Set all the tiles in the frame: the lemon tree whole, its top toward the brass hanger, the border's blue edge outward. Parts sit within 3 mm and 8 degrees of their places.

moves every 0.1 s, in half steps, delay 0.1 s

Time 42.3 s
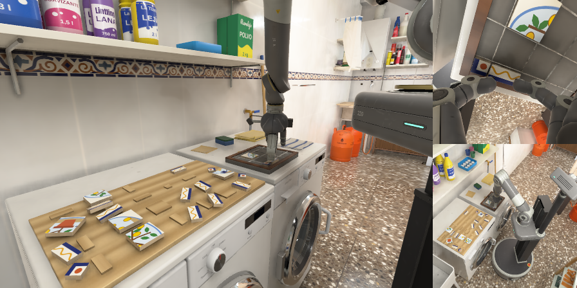C516 R553570454504600509535490593025t500475658i530625657m500523660r470622659e541417398

R549510512
R542512506
R522512495
R506508493
R498506500
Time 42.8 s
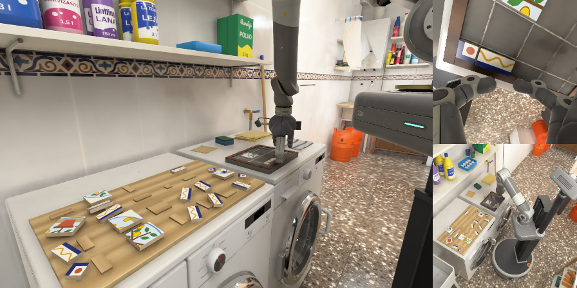C516 R561573454504600509535490593025t500475658i530625657m500523660r470622659e547417404

R495502505
R492500506
R492500506
R492500506
R492500508
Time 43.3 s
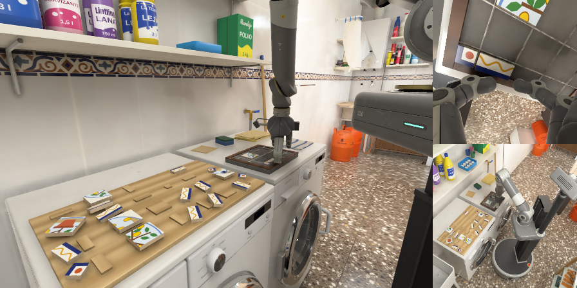C516 R560574456504600509535490593025t500475658i530625657m500523660r470622659e546418404

R492498508
R493494504
R494488501
R485488492
R476490482
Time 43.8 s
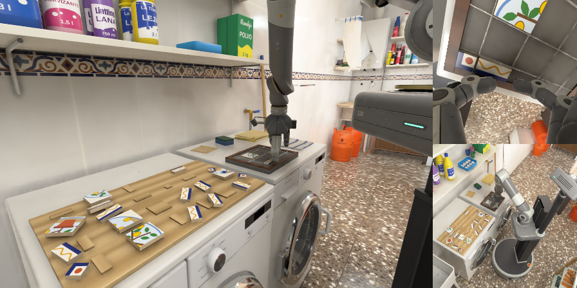C516 R558572457504600509535490593025t500475658i530625657m500523660r470622659e544418402

R476492482
R484494488
R493498494
hold
R500500500
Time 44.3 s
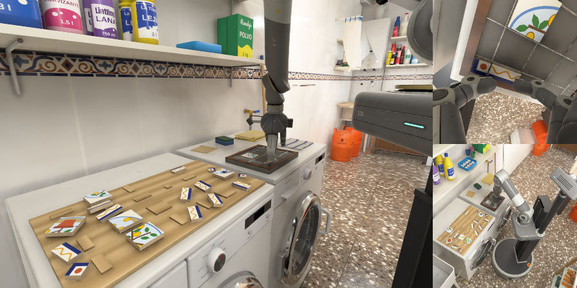C516 R553570454504600509535490593025t500475658i530625657m500523660r470622659e541417398

hold
R499498498t500499500m500501500
R489490487500504500500
R476482471500510500500
R459478449500516500500m500501500
R445480431498520500500
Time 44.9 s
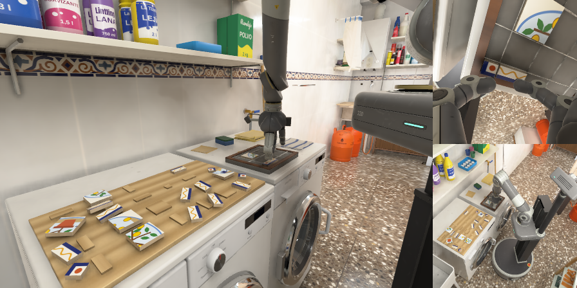C516 R548567447504600509542490590027t500474658i530625657m500524660r470622659e538414390

R434486418498524501500
R427490412498528501500
R425492410498530501500
R426494408498530501500
R426496408498528501500
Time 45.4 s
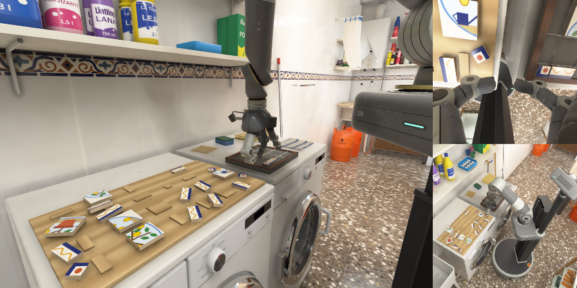C516 R529564423504600506564493576027t500474658i530625657m500524660r470622659e527412365

R428498408498528501500
R428500408498528501500
R426502408498528501500e478520404
R425506410498528501500
R425506410498528501500
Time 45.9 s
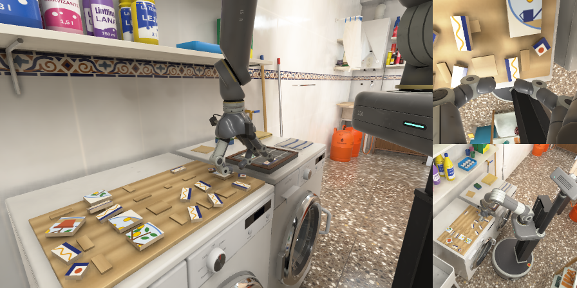C516 R510564400504600504581494558027t500474658i530625657m500524660r470622659e522415344

R426508408497530503500
R427508410497528503500
R435512420498524501500
R444514433500522502500
R457520448499516504500
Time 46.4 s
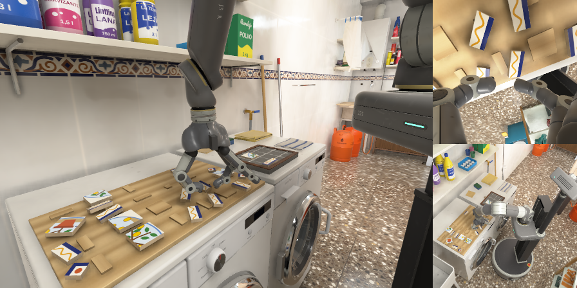C516 R491567377504600501594496535027t500474658i530625657m500524660r470622659e520422321

R470526462499512504500
R482526479
R491524487498504500500
R497514495
R498504500500500502500
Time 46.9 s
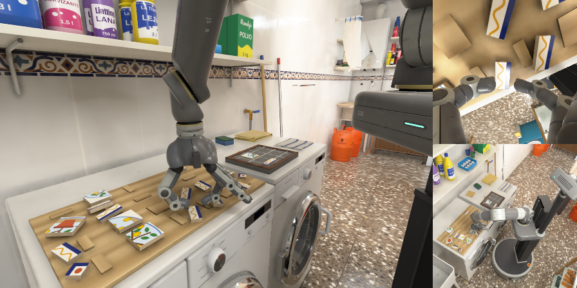C516 R485573369503600500596497526027t500474658i530625657m500524660r470622659e518429314

hold
hold
R500504500
R500510500
R500514500
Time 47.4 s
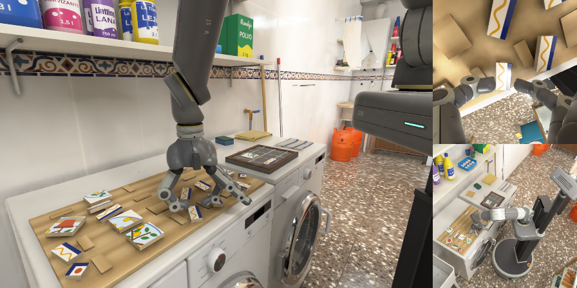C516 R485574369502600500596498527027t500474658i530625657m500524660r470622659e517430315

R500514500t500504500m500496500r500502498
R500512500t500505500m500495500
R500508500t500505500
Rt500504500m500495500
Rt500498500m500499500
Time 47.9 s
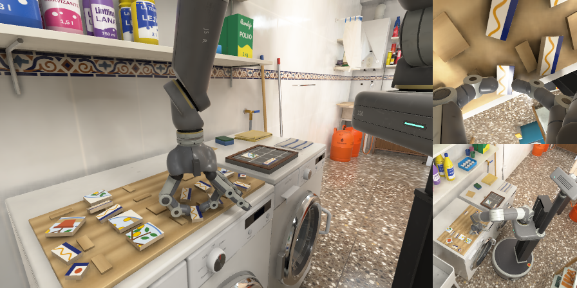C516 R485577369502600500596498527020t500478658i530625657m500521660r470621660e516431315

Rt500500499i500498502m500496498r500502498
Rt500503497i500494505m500492496r500498501
Rt500505497i500493506m500491495r500494505
R500498500i500493506r500493506
R500494500t500507497i500492506m500490496r500494504
R500490500i500492506r500495504
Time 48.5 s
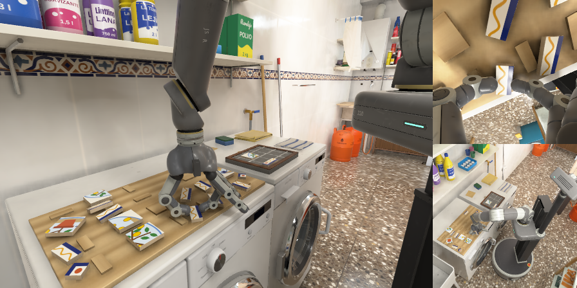C516 R485577369502600500596498527019t500477658i530618663m500519660r470614666e516431315

R502486500i500492506r500495503
R502482500i500492505m500490495r500494504
R500478500
R500478500i500498501r500495503
R500486500i500496502r500498501
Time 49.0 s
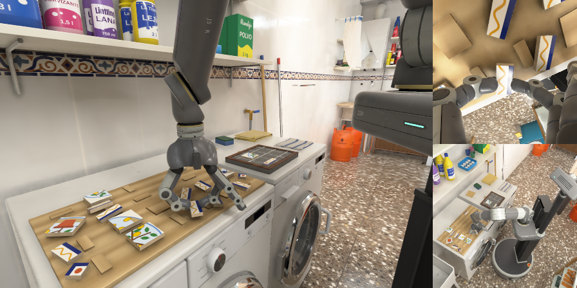C516 R485573369502600500596498527019t500477658i530606671m500519660r470606671e518428314

Ri500495503
Rr500498501
hold
R501498502
R508488510500498500500r500498501
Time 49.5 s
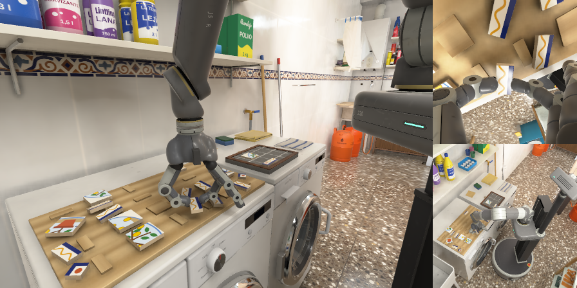C516 R485571369502600500596498527019t500477658i530601674m500519660r470603673e519427314

R517476523
R532474545500494500500
R546480565500492500500r500498501
R558484584500490500500
R567488597500488500500
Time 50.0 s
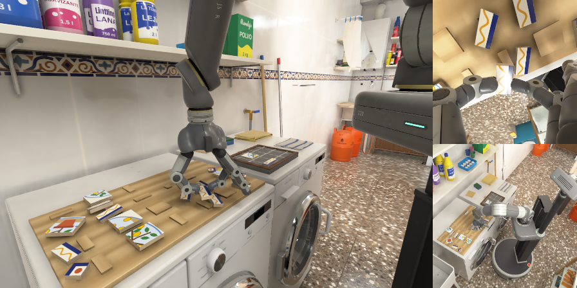C516 R493566380502600501595498532019t500477658i530600674m500519660r470600674e520420325

R572490602500486498500
R572492602500486498500
R572492600500488500500
R572494600500488500500
R572496600500486500500
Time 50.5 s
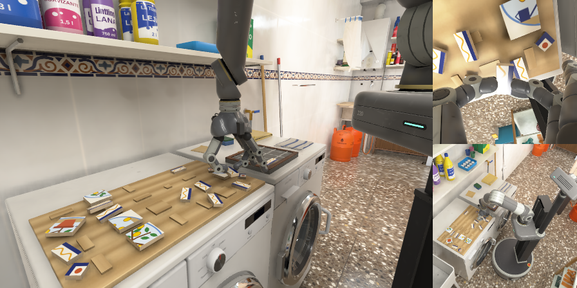C516 R511563405502600501590498543019t500477658i530600674m500519660r470600675e521416345

R572496600500486500500
R572496600500488498500
R572498600502488499500
R572502600502488500500
R572502600500488500500
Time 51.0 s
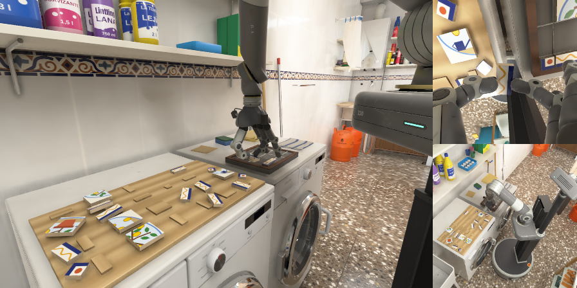C516 R531563433502600501584498554019t500477658i530600674m500519660r470600675e525416371

R572502602500486500500
R572504602502486500500
R572506600502488500500
R573506598500488500500
R572506600500488500500
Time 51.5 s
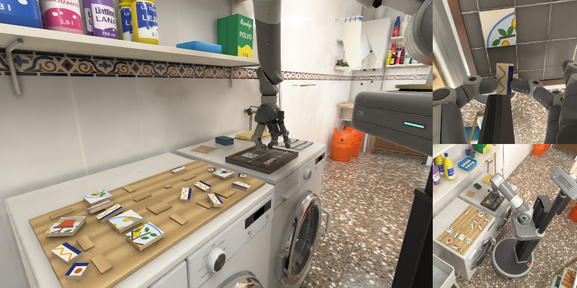C516 R551564461501600501576498564019t500477658i530600674m500519660r470600675e533422396

R568508599502488500500e538540571
R561510587502488500500
R552508573502490500500
R539508553502494500500
R526508535502496500500
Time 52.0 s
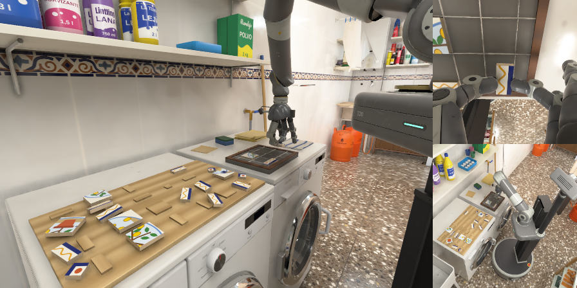C516 R569567488501600500568499573019t500477658i530601674m500519660r470600675e546434417

R514514520
R506518510502498500500
R501518502
R500514500
hold
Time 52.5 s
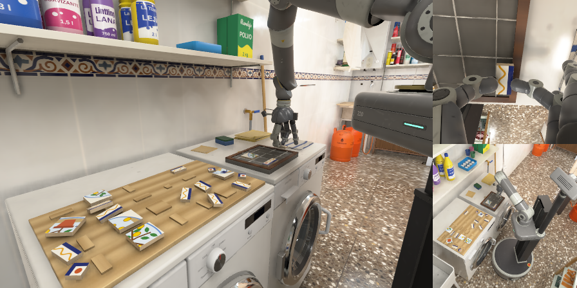C516 R572570492501600501567499575019t500477658i530600674m500519660r470600675e547437420

R500502500
hold
hold
R498502500
R498508500
R500512500
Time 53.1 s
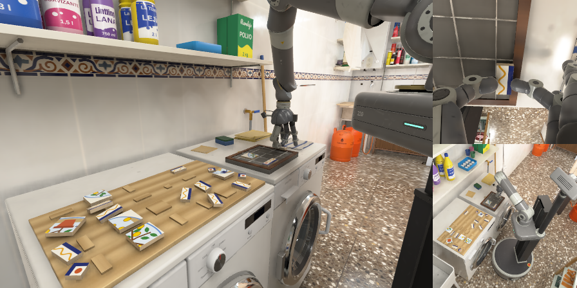C516 R572572492501600501567499575019t500477658i530600674m500519660r470600675e547438420

R500514500
R500510500
R500506498
hold
R502502500
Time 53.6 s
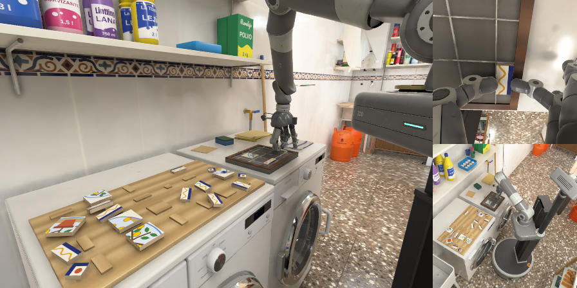C516 R572575492501600501567499575019t500477658i530600674m500519660r470600675e547440421

hold
R500500500
Rt500505498m500492496r500499500
Rt500502499m500497499
Rt500499500m500501500r500501500
Rt500498500m500502500r500501500
Rt500497500m500503500
Rt500498500i500508495m500503500r500508495
Ri500514491r500513492
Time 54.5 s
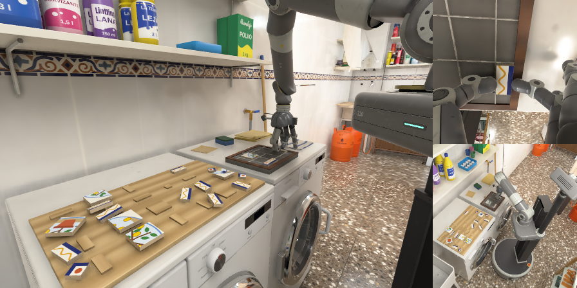C516 R572575492501600501567499575024t500475658i530602674m500522660r470601674e547440421

Ri500514491r500514491
R500498500t500497500i500514490m500503500r500514490
R500490500t500489500i500511491m500512500r500511491
R499482498t500486504i500509493m500514504r500510492
R492474492
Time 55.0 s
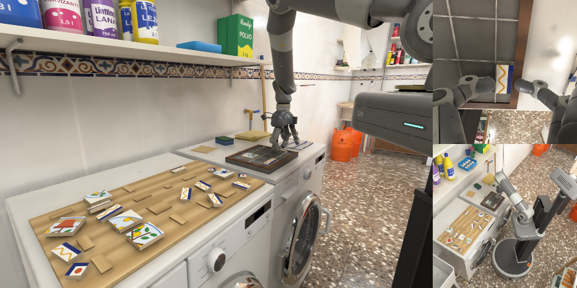C516 R572574492501600501567499575036t500470658i530620661m500529661r470619661e547439421

R484470482
R465470465i500501499r500501499
R447476446t500499500i500502498
R429482427
R416488414r500502498
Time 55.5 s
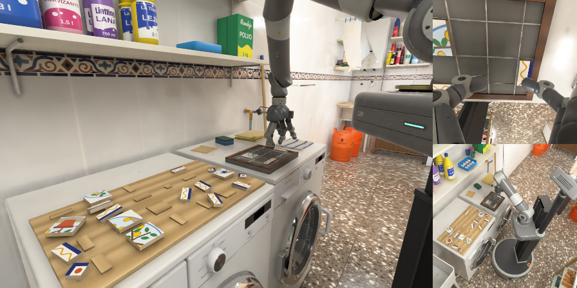C516 R563566482501600502567498574053t500461662i530623659m500537664r470623658e543431413

R411492410t500499500i500503497
R413492409
R413494409
R413494409
R413496411
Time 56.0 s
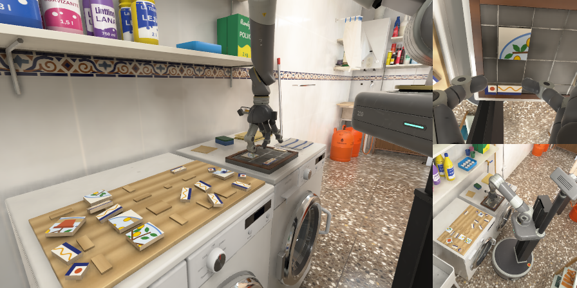C516 R539564457501600502567498574054t500460662i530623659m500537664r470623659e531422393

R411496410
R413496411e466492420
R413498409e469496418
R411500408e474500422
R411500410e480502423
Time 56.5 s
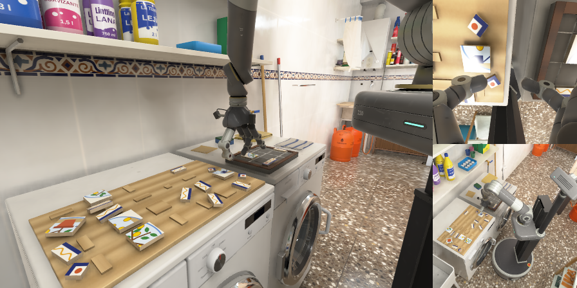C516 R515563432501600501567498574054t500460662i530622659m500537664r470623659e522419370

R413500411e482504423
R413502409e484508424
R413502411498500501500e485512426
R413504411
R413504411t500501500
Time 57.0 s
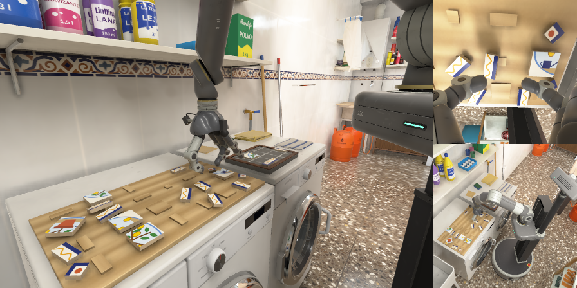C516 R490563407501600501567499574054t500460662i530622659m500537664r470623659e517420348

R411504408
R413506409
R411508408
R411508410
R414508413
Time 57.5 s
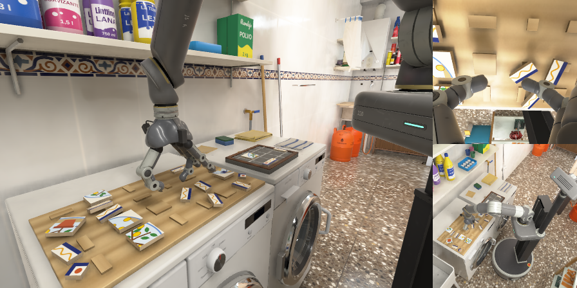C516 R466565382501600501567499574053t500461662i530622659m500537664r470623659e514428329

R424510422
R436512433
R451518449
R464522462
R479522478
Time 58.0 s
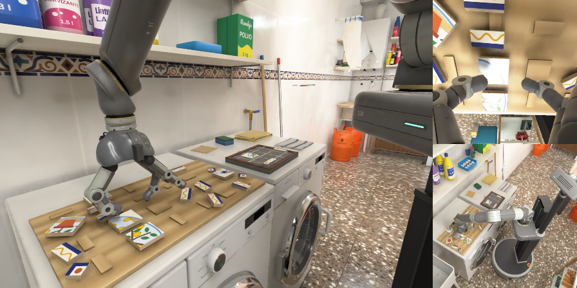C516 R448569363501600501567499574053t500461662i530622659m500537664r470623659e511438318

R488518489
R495510497
hold
R500500500
hold
hold
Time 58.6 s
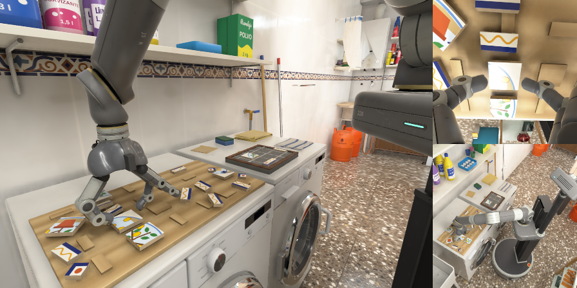C516 R446572361501600500567499574053t500461662i530622659m500537664r470623659e509442317

R500504500
R500510500
R500512500
R500512500t500503497i500502498m500496496r500502498
R500510500t500505496
R500506500m500496496
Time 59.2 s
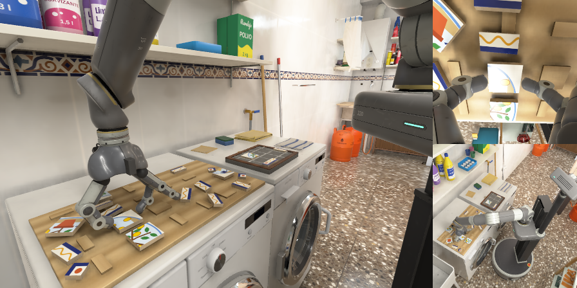C516 R446575361501600500567499574052t500461662i530622659m500536664r470623659e509443317

Rm500497499r500502498
Rm500499499
Rt500498503m500496499r500502498
Rt500502502i500500499m500492497r500499500
Rt500505501i500496504m500489496r500495504
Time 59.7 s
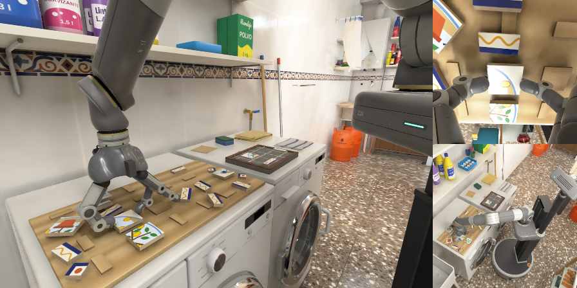C516 R446575361501600500567499574047t500463659i530621660m500533660r470622660e509444317

Rt500506499i500493506r500493506
R500496500t500507497i500493505m500489497r500494505
R500492500i500493505r500495503
R500486500i500493505r500495503
R500480500i500493505
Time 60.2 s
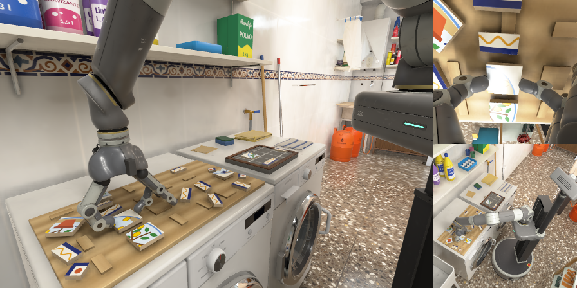C516 R446574361501600500567499574046t500463661i530611668m500532661r470609670e509443317

R500476500
R500478500i500498501r500504497
R500486502
hold
Ri500499501
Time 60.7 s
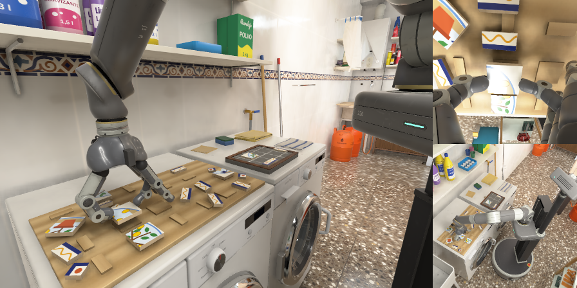C516 R446569361500600500567499574046t500463660i530606671m500532661r470602674e510440317

Ri500497502
R502498500
R510492509500504500500i500501499m500490496
R521484522500508500500i500501499
R539482541500514500500
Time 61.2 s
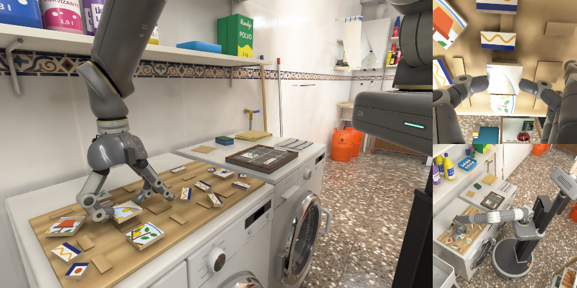C516 R447569362501600500568499574046t500463660i530604673m500532661r470602674e511439317

R558484559500522500500t500507496i500498501r500506496
R574486578500528500500i500497502
R585488589500532500500
R591492590500534500500
R591492592500534500500e503480540
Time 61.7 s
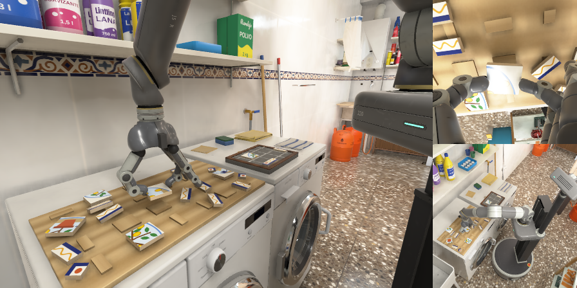C516 R466564382500600500584500554046t500463660i530602674m500532661r470603674e514429326

R591492592500534498500t500507497i500501499
R591494592500534498500
R589496592500532500500
R589496592500532500500i500498501
R591496592500534498500
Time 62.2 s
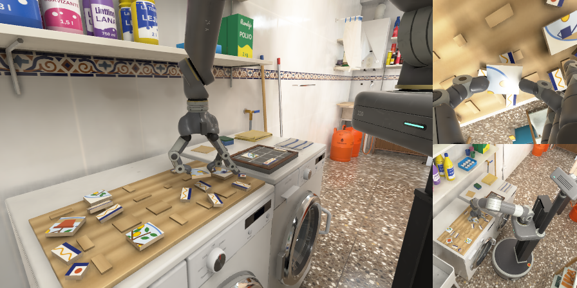C516 R491563407499600500597501525046t500463660i530603673m500532661r470603674e514425341

R589498592500534498500
R591498592500534500500
R591500592500534500500
R591502592502534500500
R589502592502534500500
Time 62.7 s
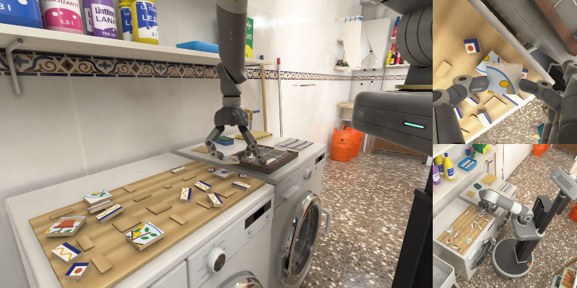C516 R515563432499600500600501492046t500463660i530601674m500532661r470603674e514427362

R589502590500534500500
R589504590500534500500
R591506592502534499500
R591506592502534499500
R589508592502532500500
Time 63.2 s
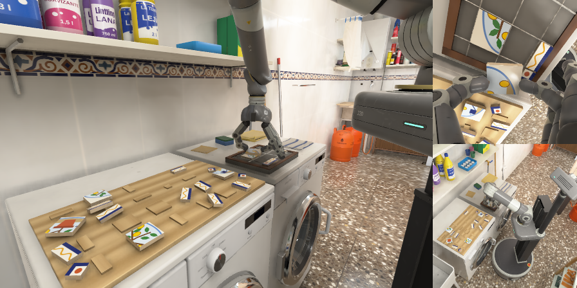C516 R538564455500600500593500463046t500463660i530601674m500532661r470603674e516433381

R587508589502532500500
R579508579500530500500
R566506566502524500500
R548506549502518500500
R531508532502512500500
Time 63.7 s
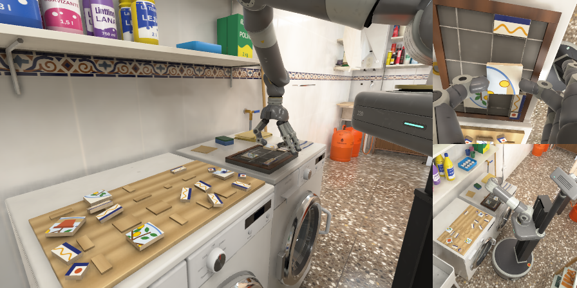C516 R560566478499600500579501438046t500463660i530601674m500532661r470603674e525443403

R516512518502506500500
R508518508
R503516503
R502512500
R500506498500502500500
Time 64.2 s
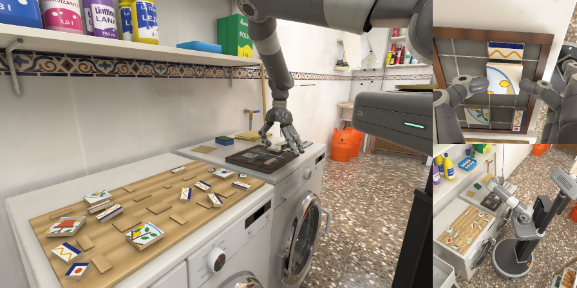C516 R565570483499600501575501434046t500463660i530601674m500532661r470603674e527447409

hold
hold
R500502500
R500508502499500498500
R500512500
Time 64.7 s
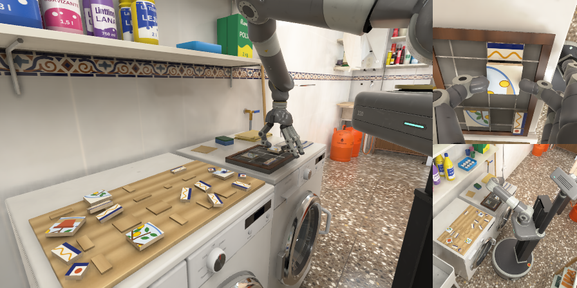C516 R565571483499600500574501433046t500463660i530601674m500532661r470603674e527448409

R498512500
R500510500
R500506500
R500504500
hold
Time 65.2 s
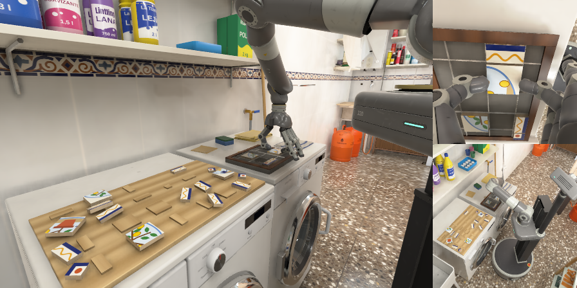C516 R565574483500600500574500433046t500463660i530601674m500532661r470603674e527451410

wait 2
Rt500504499i500499500m500495499r500503498
Rt500500499i500499500m500499500r500501500
Rt500499502i500501500m500502500
Rt500498503i500501500
Rm500502500
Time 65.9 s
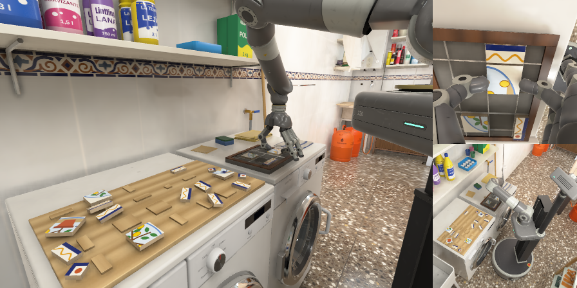C516 R565574483500600500574500433047t500463660i530600674m500532661r470603674e527451410

Rt500500499i500511493m500503501r500511493
R500496500t500501498i500513492r500513491
R500488500i500512492r500512492
R495480497500498500500i500510492
R486472490500496500500i500509492r500506495
